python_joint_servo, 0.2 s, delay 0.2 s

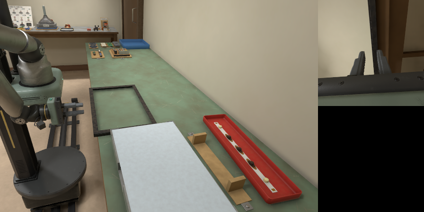R joints 106 60 9 138 82 80 -107, 233 -275 1, 100 -2 0, 0 0 -100, 25. Torso joints 441. Base. Camera 271 -1108 461, 32 81 -48, 94 -33 6
arm.servo_j([1.854, 1.051, 0.156, 2.411, 1.430, 1.388, -1.862])
arm.gripper.move(0.025)
torso.move(0.441)
base.move(0.000, 0.000, 0.000)

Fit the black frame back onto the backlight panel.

arm.servo_j([1.855, 1.062, 0.150, 2.435, 1.427, 1.384, -1.897])
